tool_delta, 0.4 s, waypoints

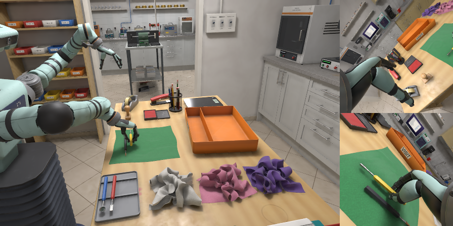R -188 512 850, 5 100 0, 98 -5 18, 7, tips 12 29 105, 17 48 105, 3 49 106. L -317 253 1153, 0 100 0, -99 0 -13, 81, tips 13 10 103, 18 -89 104, 3 -90 105. Base. Camera 1448, -1 41 91, 100 3 0

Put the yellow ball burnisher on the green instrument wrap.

R500499508500501498493t501508498i500495498m500498499 L500500500500500500500 B500500500
